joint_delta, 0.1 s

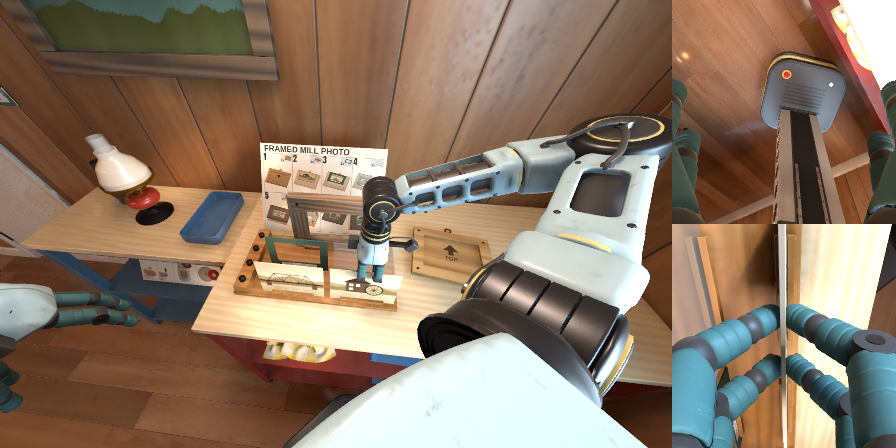R joints -18 104 3 139 -88 70 93, 305 -283 136, -6 6 -100, -73 67 8, 0, tips 19 -8 130, 19 7 131, -19 7 131, -19 -7 131. L joints 105 56 -92 117 -78 96 -16, 413 198 268, 0 0 -100, 22 -98 0, 112, tips 19 66 131, 19 -66 131, -19 -66 131, -19 66 131. Torso joints 758. Base. Head -36 46. Camera 118 -48 619, 55 -41 -73, -59 -81 0

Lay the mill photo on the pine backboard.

R606491451500545544477500t500511495i500481489m500481489r500519490 L500500500501500500500500 B500500500
